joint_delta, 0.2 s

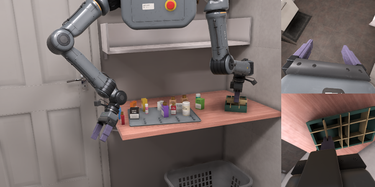R joints -3 5 35 84 -48 -74 -65, 374 -433 64, 13 4 -99, 97 -20 12, 3. L joints -55 32 -37 102 4 -83 -4, -204 271 53, -59 33 -74, 70 67 -26, 94. Torso joints 734. Base. Camera -1236 -111 536, 95 17 -25, 16 -99 -4

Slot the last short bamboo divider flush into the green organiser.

R476523445507550519508498 B500500500
